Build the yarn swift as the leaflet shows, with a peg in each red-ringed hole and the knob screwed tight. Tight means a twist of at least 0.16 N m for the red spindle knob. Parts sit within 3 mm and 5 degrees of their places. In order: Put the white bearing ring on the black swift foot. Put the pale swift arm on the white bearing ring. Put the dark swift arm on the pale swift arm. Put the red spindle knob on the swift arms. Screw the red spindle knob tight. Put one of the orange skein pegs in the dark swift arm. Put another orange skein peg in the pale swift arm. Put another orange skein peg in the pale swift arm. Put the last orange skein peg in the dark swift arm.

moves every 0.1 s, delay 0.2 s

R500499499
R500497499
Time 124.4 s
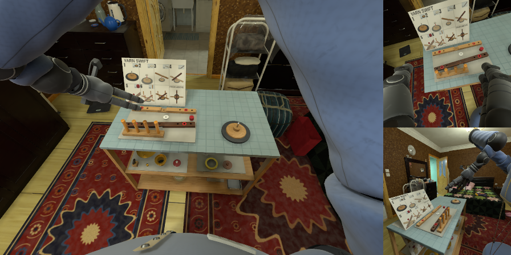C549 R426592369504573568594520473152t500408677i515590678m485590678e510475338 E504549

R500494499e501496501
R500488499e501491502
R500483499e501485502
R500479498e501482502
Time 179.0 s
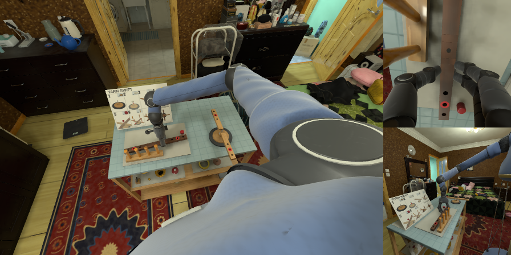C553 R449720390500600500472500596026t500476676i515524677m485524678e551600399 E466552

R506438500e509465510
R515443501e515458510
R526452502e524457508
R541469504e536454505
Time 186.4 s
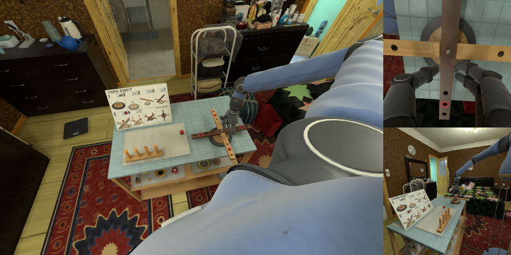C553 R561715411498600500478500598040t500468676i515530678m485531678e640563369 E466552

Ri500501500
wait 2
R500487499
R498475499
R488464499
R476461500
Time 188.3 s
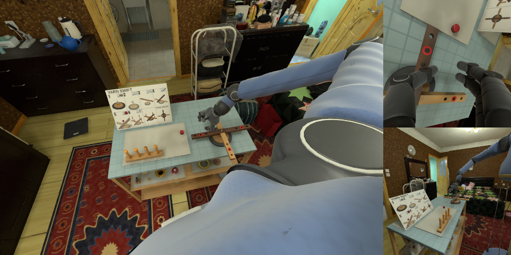C553 R517700412464586536455450574041t500467676i515531678m485531678e640565369 E466552

R484500498524486508500e500512498
R482500499526485506500
R479499500527484501500
R478499499525484494500
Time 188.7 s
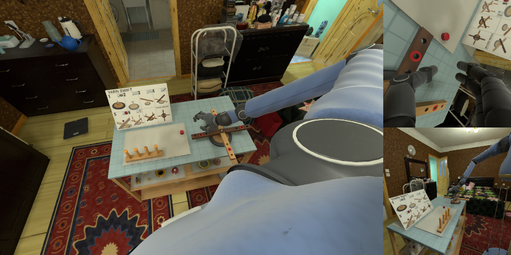C553 R508700413446565553447425539041t500467676i515531678m485531678e640570368 E466552

R474499500522483489500
R473499500520482485500
R472499500515482482500
R474497500509483479500e482494516
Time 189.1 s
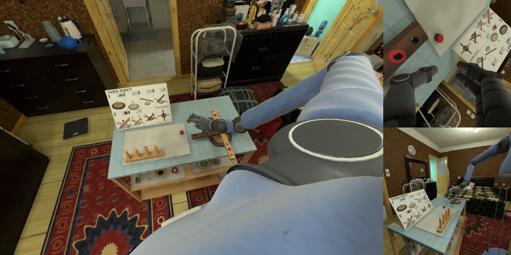C553 R499700413443558558432427505041t500467676i515531678m485531678e633577373 E466552

R476496501502485477500
R479496501498486477500
R483497501495488478500
R484498501493488478500
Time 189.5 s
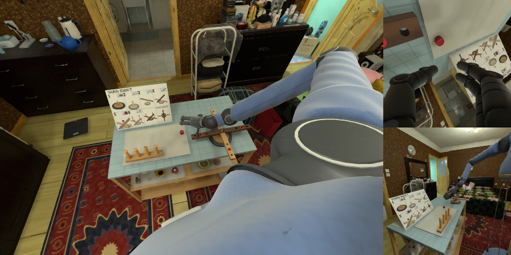C553 R488700413451573548413454481041t500467676i515531678m485531678e625574380 E466552

R484500502491488478500
R486504502489488478500e444485533
R487509503487487477500e435487534
R489513503485486476500
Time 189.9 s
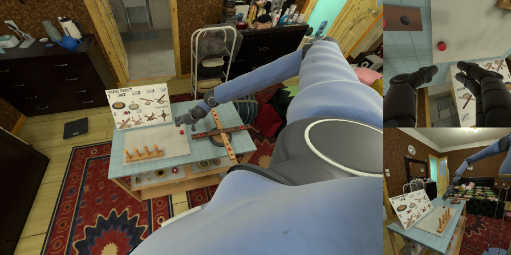C553 R482702414465587534408475470041t500467676i515531678m485531678e608569391 E466552

R493517502484486476500
R495518501484487479500
R497518500486489483500
R499517500490492487500
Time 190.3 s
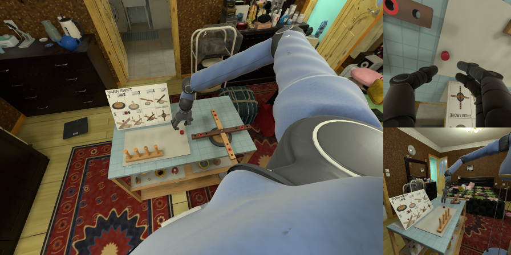C553 R480710414489599510412495453041t500467676i515531678m485531678e582567401 E466552

R500515499495496493500e469506506
R500511499
R500505499500500499500
R500502498
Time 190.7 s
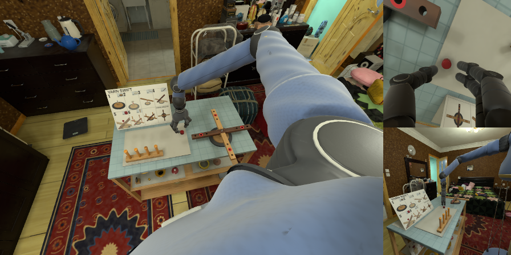C553 R480717414499600500415500447041t500467676i515531678m485531678e570569404 E466552

R500501499
R500500499
hold
hold
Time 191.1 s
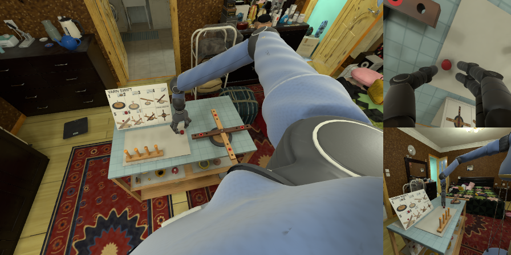C553 R480718414500600500415500447041t500467676i515531678m485531678e568569404 E466552

hold
R500503500t500501500m500499500
R500508500t500505499i500496499m500496499
R500514499t500502500i500499500m500498500
R499516499t500506499i500495500m500495499
R500516498t500499501i500500501m500501501
